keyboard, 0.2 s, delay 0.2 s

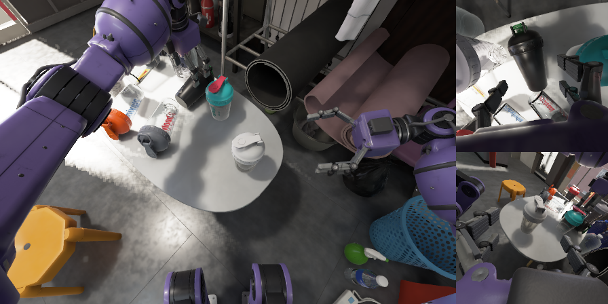R 215 421 250, -95 31 2, -4 -17 98, 127. L -136 455 567, 1 99 13, 76 8 -64, 106. Camera 1025, 0 88 47, 100 0 0

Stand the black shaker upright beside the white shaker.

L> f22 w4
